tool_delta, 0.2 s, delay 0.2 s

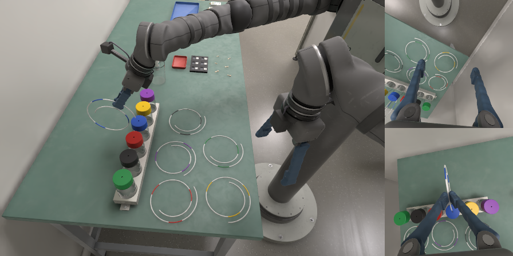R -210 502 512, -51 86 4, 7 0 100, 2. L 215 460 302, 0 100 0, 24 0 -97, 124. Camera 1490, 3 77 64, 100 -3 0

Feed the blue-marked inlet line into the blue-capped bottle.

R495500503500500500498
